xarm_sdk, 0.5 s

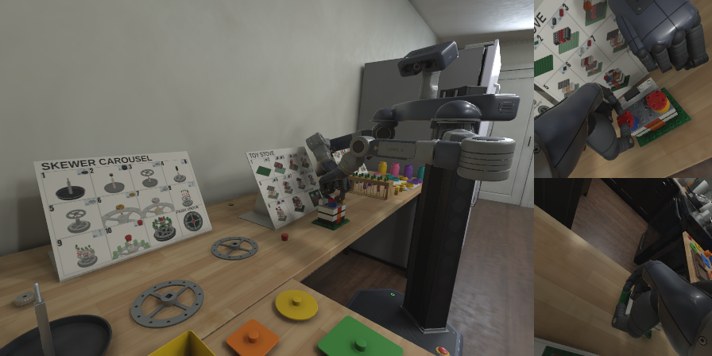R 367 -5 92, 0 -1 -100, -66 75 0, 11, tips 17 29 107, 17 66 108, 6 43 74, -10 40 66, -22 39 59. L 437 124 98, -4 1 -100, -64 77 3, 8, tips 18 -31 106, 18 -62 107, 7 -45 62, -10 -42 56, -22 -42 51. Base. Camera 764 988 373, -10 -97 -21, -100 9 2
right.set_servo_cartesian([367.0, -5.3, 91.8, -179.8, -0.3, -139.0])
right.set_gripper_position(96)
right.move_thumb(17.3, 28.6, 106.6)
right.move_index(17.3, 65.5, 108.3)
right.move_middle(6.1, 43.5, 74.0)
right.move_ring(-9.8, 40.3, 65.8)
right.move_little(-21.5, 39.4, 59.3)
left.set_servo_cartesian([437.0, 124.1, 98.4, 178.2, -1.2, -140.0])
left.set_gripper_position(73)
left.move_thumb(18.1, -30.5, 106.4)
left.move_index(18.4, -62.2, 107.4)
left.move_middle(6.7, -45.3, 62.4)
left.move_ring(-9.8, -42.4, 56.0)
left.move_little(-21.8, -42.0, 51.0)
base.move(0.0, 0.0, 0.0)

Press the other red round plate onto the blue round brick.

right.set_servo_cartesian([366.9, -5.2, 92.2, -179.9, -0.4, -139.0])
right.set_gripper_position(92)
right.move_thumb(17.2, 28.7, 106.6)
right.move_index(17.7, 64.8, 108.2)
right.move_middle(5.7, 44.0, 73.5)
right.move_ring(-9.8, 40.2, 65.9)
right.move_little(-21.1, 39.2, 59.3)
left.set_servo_cartesian([437.2, 123.9, 97.9, 178.0, -1.1, -140.0])
left.set_gripper_position(110)
left.move_thumb(18.0, -27.5, 106.4)
left.move_index(18.3, -65.4, 106.7)
left.move_middle(6.7, -44.5, 62.9)
left.move_ring(-9.8, -41.4, 56.0)
left.move_little(-21.1, -41.2, 51.6)
base.move(0.0, 0.1, 0.0)
